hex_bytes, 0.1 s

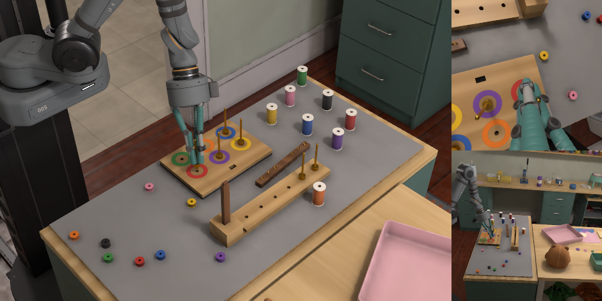R -88 1057 1139, 12 87 -49, -34 -43 -84, 8. Camera 1136, -1 67 74, 100 2 0

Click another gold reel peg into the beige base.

7F87F281C800800800FFE
